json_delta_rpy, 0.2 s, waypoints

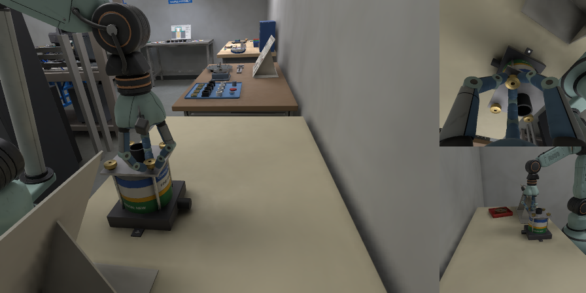R 332 6 168, -1 0 -100, -99 17 1, 19, tips 0 -18 145, 16 9 145, -14 8 145. Base. Camera 500 -430 431, -4 88 -47, 100 2 -5

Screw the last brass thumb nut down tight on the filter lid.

{"arm": {"position": {"x": 0.0, "y": 0.0, "z": -3.0}, "grip": 0.03, "thumb": {"thumb_x": 0.0, "thumb_y": 19.8, "thumb_z": -10.8}, "index": {"index_x": -25.0, "index_y": -13.8, "index_z": -16.9}, "middle": {"middle_x": 23.7, "middle_y": -13.8, "middle_z": -15.9}}, "base": {"forward": 0.0, "left": 0.1, "turn_left": 0.0}}
